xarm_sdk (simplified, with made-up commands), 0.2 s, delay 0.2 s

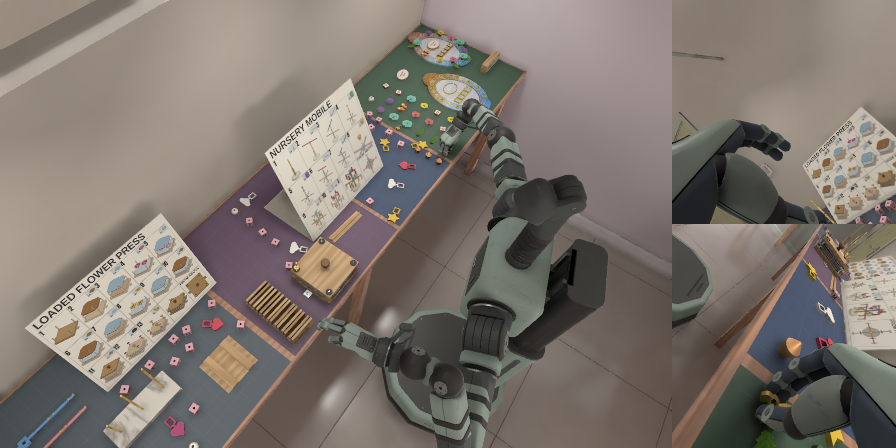R 312 -649 13, 0 0 -100, 45 89 0, 9, tips 15 26 105, 20 47 105, 6 48 105, -8 34 53. L 421 368 387, 71 0 -71, -71 -1 -71, 63, tips 12 -1 105, 20 -77 105, 5 -77 106, -8 -34 55. Base. Camera 324 703 1407, 17 -51 -84, -93 -37 4
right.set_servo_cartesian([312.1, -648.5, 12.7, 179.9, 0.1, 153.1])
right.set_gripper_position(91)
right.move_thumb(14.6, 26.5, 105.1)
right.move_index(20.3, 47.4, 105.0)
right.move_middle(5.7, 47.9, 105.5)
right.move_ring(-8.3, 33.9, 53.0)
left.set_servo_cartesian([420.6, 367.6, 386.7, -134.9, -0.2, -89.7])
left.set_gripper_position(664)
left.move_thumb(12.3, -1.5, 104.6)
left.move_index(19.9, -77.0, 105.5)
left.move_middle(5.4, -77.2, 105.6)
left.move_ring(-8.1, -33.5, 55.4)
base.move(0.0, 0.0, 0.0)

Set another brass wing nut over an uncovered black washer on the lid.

right.set_servo_cartesian([314.0, -647.9, 29.0, 179.9, -0.1, 153.2])
right.set_gripper_position(0)
right.move_thumb(13.3, 34.2, 103.2)
right.move_index(19.2, 45.1, 104.1)
right.move_middle(5.5, 45.4, 104.5)
right.move_ring(-8.3, 34.9, 50.2)
left.set_servo_cartesian([420.9, 367.5, 386.6, -134.9, -0.2, -89.7])
left.set_gripper_position(667)
left.move_thumb(12.5, -1.3, 104.6)
left.move_index(19.9, -76.5, 105.4)
left.move_middle(5.4, -77.4, 105.6)
left.move_ring(-8.1, -33.5, 55.5)
base.move(0.0, 0.2, 0.0)
